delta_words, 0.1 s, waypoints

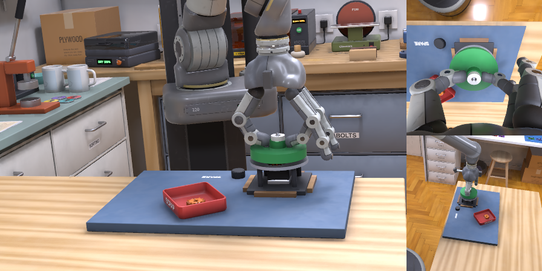R 114 345 1237, 0 100 0, 95 0 -31, 27, tips 0 -27 157, 30 99 175, 0 23 160, -30 94 176. Camera 445, -2 25 97, 100 8 0

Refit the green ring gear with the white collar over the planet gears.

R down 6 tipaway 0 close 14t500505498i500500500m500492496r500500500
